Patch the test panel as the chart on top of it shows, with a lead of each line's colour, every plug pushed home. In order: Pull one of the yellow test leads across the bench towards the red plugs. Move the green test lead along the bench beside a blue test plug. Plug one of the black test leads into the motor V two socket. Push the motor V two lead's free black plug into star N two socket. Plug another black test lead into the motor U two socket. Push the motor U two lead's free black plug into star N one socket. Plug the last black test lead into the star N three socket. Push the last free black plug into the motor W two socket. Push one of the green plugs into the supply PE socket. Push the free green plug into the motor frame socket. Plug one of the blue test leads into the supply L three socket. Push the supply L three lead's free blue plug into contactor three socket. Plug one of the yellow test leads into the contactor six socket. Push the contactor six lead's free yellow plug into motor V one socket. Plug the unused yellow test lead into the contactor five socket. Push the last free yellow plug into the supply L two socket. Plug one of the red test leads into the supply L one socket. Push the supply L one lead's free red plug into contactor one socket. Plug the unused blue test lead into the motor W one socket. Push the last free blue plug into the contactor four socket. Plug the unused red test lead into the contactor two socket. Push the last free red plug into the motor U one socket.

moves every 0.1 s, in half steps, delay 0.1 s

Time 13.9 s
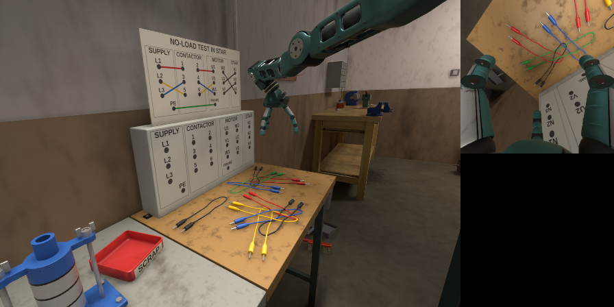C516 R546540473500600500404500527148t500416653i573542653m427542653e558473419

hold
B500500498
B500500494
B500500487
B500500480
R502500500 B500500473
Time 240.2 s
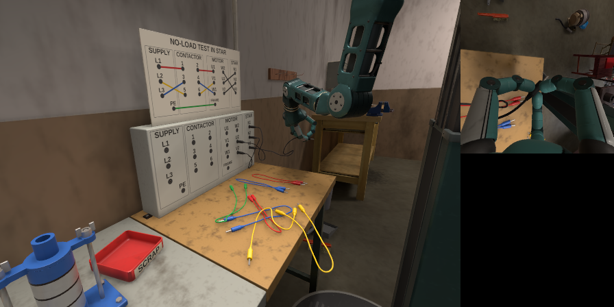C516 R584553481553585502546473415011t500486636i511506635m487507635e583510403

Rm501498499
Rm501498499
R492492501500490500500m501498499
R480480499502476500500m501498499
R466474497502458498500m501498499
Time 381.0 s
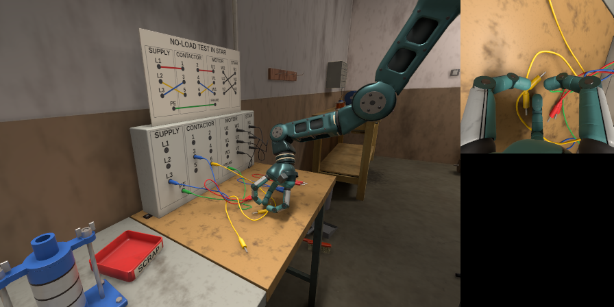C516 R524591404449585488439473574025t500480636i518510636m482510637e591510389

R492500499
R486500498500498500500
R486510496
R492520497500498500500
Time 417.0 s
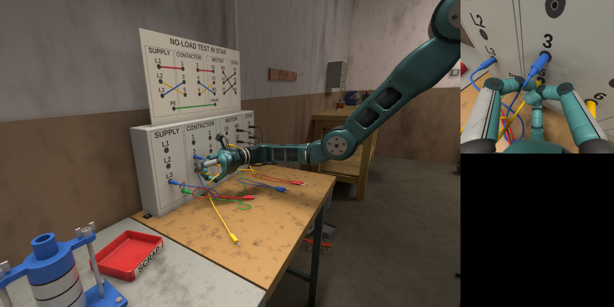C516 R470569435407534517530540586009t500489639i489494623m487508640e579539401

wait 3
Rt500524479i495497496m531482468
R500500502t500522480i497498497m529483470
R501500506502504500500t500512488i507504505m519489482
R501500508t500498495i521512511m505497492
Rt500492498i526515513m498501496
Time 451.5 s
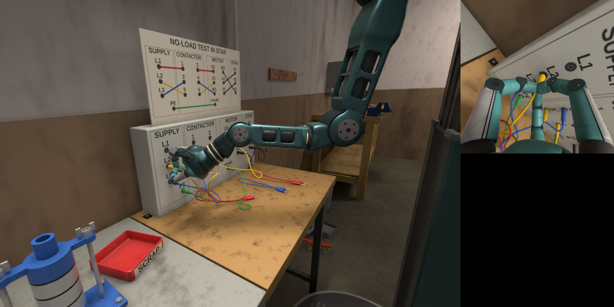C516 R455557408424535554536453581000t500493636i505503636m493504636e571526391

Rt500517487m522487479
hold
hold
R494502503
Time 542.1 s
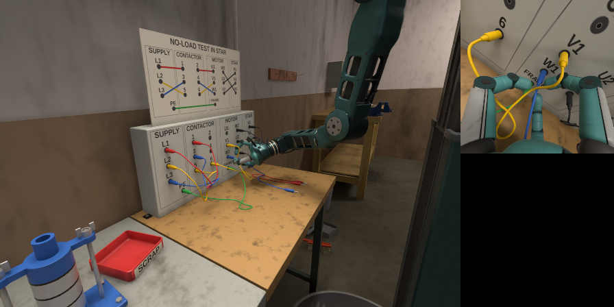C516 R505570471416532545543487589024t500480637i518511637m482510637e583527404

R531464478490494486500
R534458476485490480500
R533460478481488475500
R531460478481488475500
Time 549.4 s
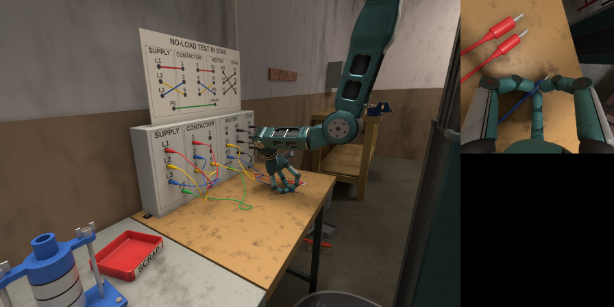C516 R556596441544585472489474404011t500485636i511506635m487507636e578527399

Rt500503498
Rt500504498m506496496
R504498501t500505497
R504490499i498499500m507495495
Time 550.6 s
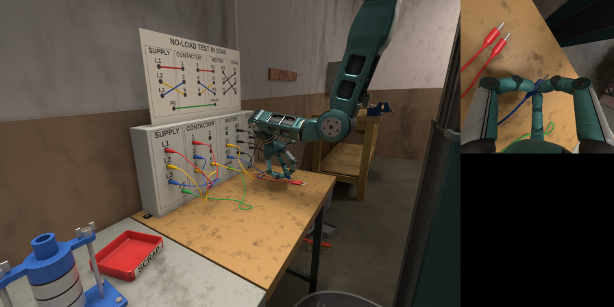C516 R551580441532587463463475411009t500486636i510506635m488507636e575526402

R464462497528542544500m505495495
R462466499526544546500t500504497m505495495
R460470501518548545500t500503498i500500501m505495496
R459476502510550544500t500504498m505495495
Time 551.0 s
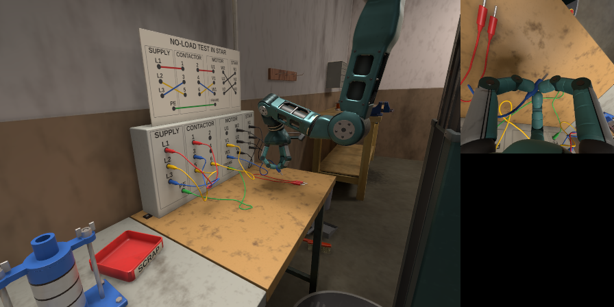C516 R542572441493597477443477421009t500486636i509505635m488507636e582528397

R459478502502554545500t500505497i499500500m506494494
R462480501496556544500i498499499m507494494
R465482501488556541500t500504497i499500500m506494494
R467484502485556538500t500503498i500500501m505495496
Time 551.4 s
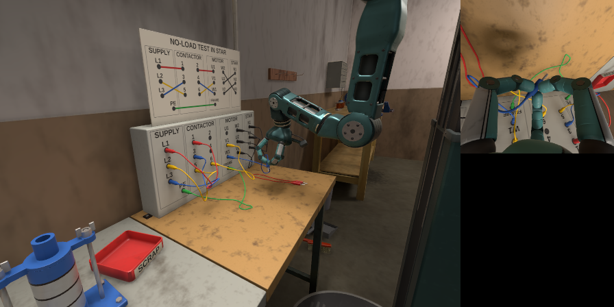C516 R532567442453588488426454450009t500486636i509505635m488507636e587528392

R467486502479556535500m505495495
R467488502475556533500m505495495
R467490502472556530500m505495495
R469490502470556528500m505495495
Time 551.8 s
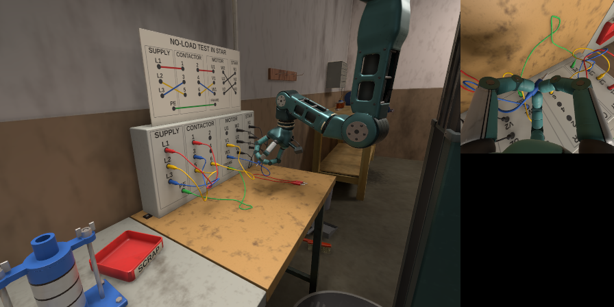C516 R525564442433574497427434484009t500486636i510506636m488507636e589528390

R470490500466556526500m505495495
R469490502462554525500m505495495
R467490502459552521500m505495495
R467490504457552518500m505495495
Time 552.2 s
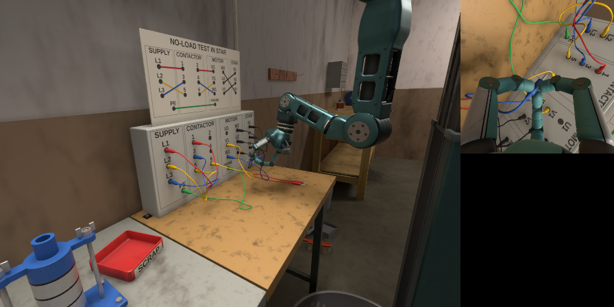C516 R518562443421561511445424534009t500486636i510506636m488507636e589528389

R465488503454552514500m505495495
R461488505452550512500t500504497m505494495
R455486504451548507500t500505497i499499500m506494494
R451486505451548501500i499499499m507493493
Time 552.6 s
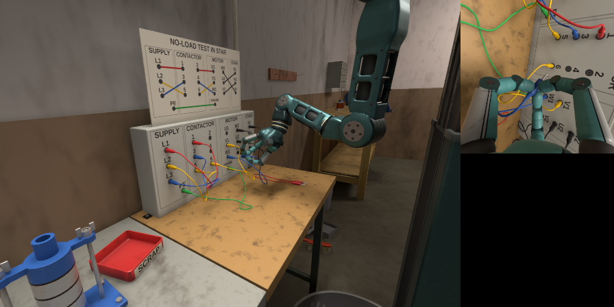C516 R511560444421559518468436569009t500486636i510506636m488507636e588528392

R442484510453548491500m507493493
R434484513458550482500m506493494
R429486515468554480500m506493494
R429492515480554483500t500504497i500500501m506494494
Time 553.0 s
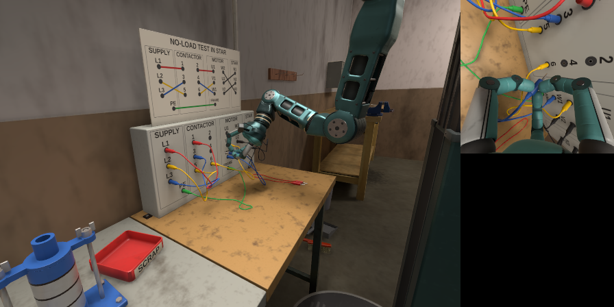C516 R499557446434571524493462592009t500486636i510506636m488507636e580527400

R441500516489546490500m505495495
R457502516496534497500m506494495
R478502511500518500500t500505497i499499500m506494494
Rt500504497i500500501m506494494
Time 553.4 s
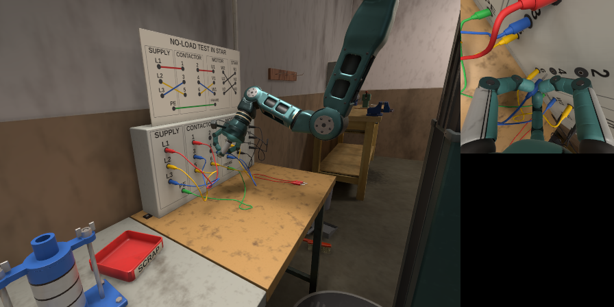C516 R488557449448577537519468593009t500486636i510506636m488507636e571525405

Rt500503498m505495496
Rm505495496
Ri501500500m505495495
Rm505495495
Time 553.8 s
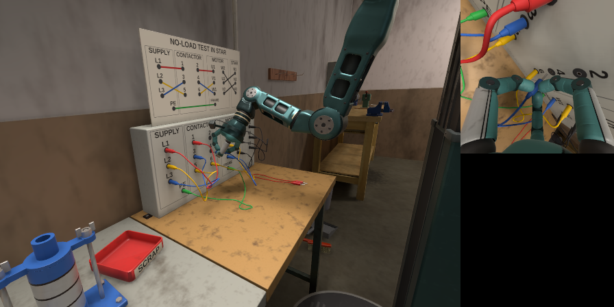C516 R488557450448577537520468593009t500486636i510506636m488507636e571525405

Rm505495495
Rm505495496
Rm505495496
R500500500500500502500m505495496
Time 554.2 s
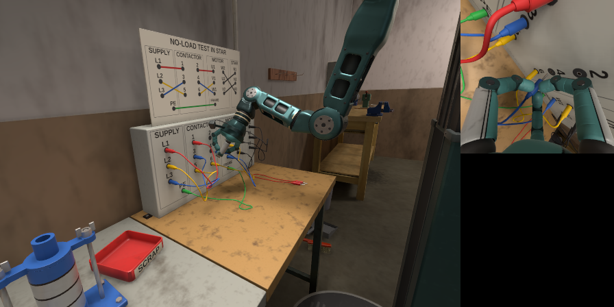C516 R488557450448577537520468593010t500486636i510506636m488507636e571525405

R497500504503502506500m505495495
R497500506505504509500m505495495
R497500506505502507500m505495495
R495500503m505495496
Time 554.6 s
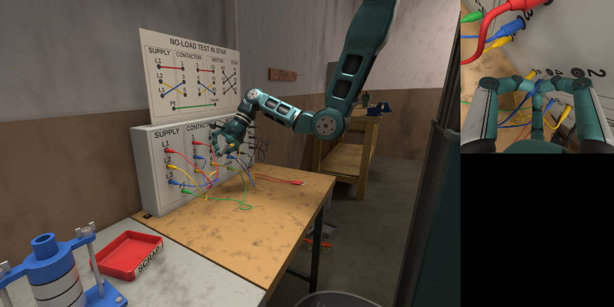C516 R487557450445574540522467592010t500486636i510506636m488507636e572526404

R493500505m505495496
R493500505m505495496
R495500503m505495495
R498500502m505495495
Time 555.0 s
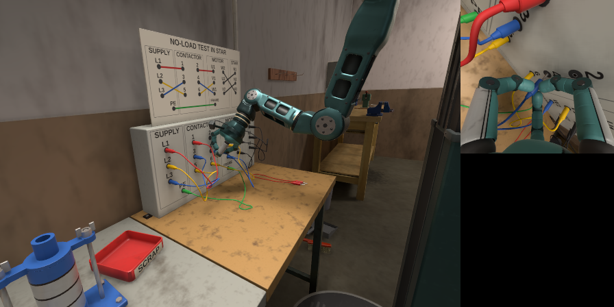C516 R486557451445573540522467592010t500486636i510506635m488507636e572525404

R498498502m505495495
Rt500504498m505495495
Rt500504497i499499500m506494494
Rt500505497m506494494
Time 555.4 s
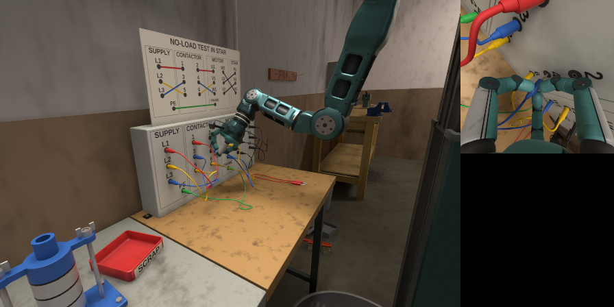C516 R486556451445573540522467592010t500486636i510506635m488507636e571525404

Ri498499500m507494494
Rm506494494
Ri499499500m506494494
Rm506494494
Rm506494494
R500502500m506493494
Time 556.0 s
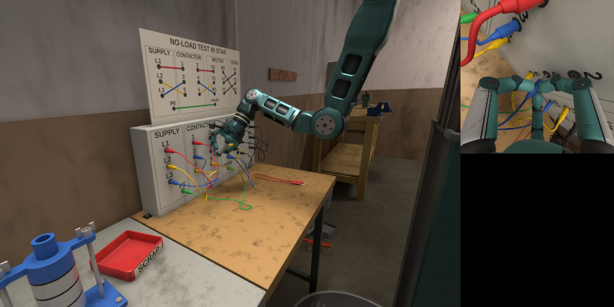C516 R486556452444573540522467592009t500486636i510506635m488507636e571525404

R502502498m506493494
R504504499m506493494
Rt500503498i501500501m504495496
R500504500m504495496
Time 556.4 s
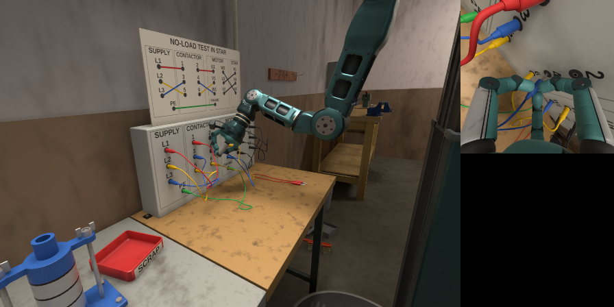C516 R486557451444573540522467592009t500486636i510506635m488507636e572525404

R498502502m504495496
Rm505495496
R497498504m505495496
R497500504m505495496
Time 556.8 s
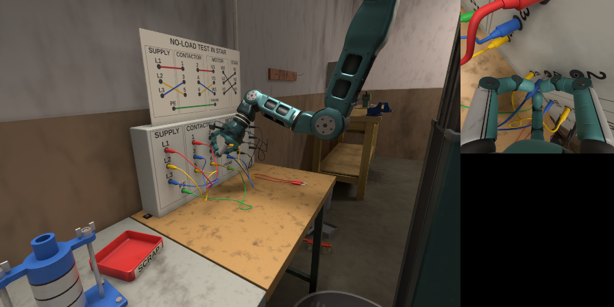C516 R486557452445573540522467592010t500486636i510506636m488507636e571525404

R495500503m505495495
Ri500499500m505495495
Rm505495495
Rm505495496
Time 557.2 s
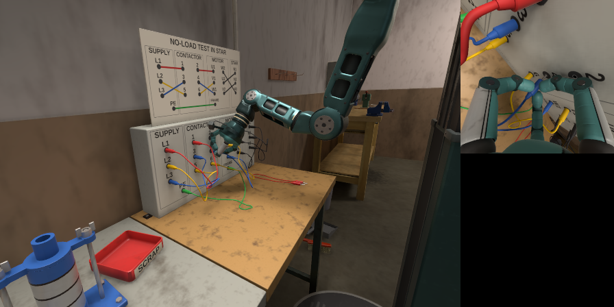C516 R485557452444573540522467592010t500486636i511506636m488507636e571525405

Rm505495496
Rm505495496
Rm505495495
Rm505495495
R498500500498504498500t500506496i495497497m508493492
R496498497497510495500t500509494i490494493m512490489
R496498497502512502500t500510493i490494493m513490488
R498498500510506516500i493495496m513490488
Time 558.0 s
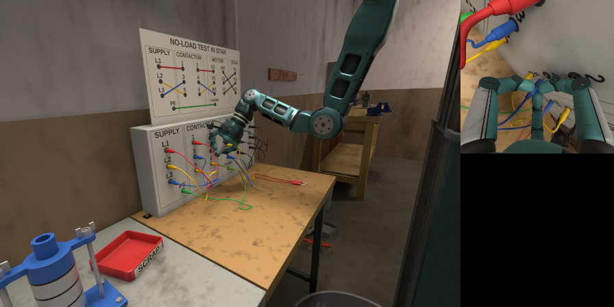C516 R485557452447574542526467591007t500486636i507504633m488507636e570525405

R500500500517502526500i497498501m513489488
R502496500522500531500t500510492i500499503m513489486
R502496498522500529500i501500504m513488486
R502496500521500527500i501500503m513488485
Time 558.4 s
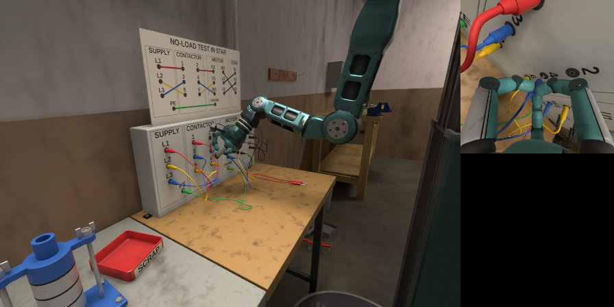C516 R485556452435556552535461585006t500486636i505503632m488507636e580528397

Rt500511491i500499502m513488485
R500500502500500500500i498498500m513488486
R498498502495500493500i496497498m513488486
Ri497497498m513488486
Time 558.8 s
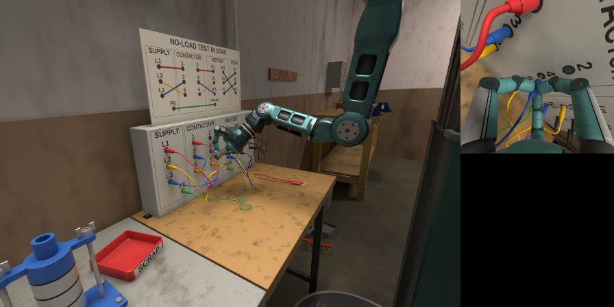C516 R485556452432551554536460584007t500486636i507504635m488507636e582528395

R498500500498500498500t499512491i495496497m515487484
Rt499514489i493495495m517486481
Rt499515488i491494494m518485480
Rt499512490i496497498m514487484
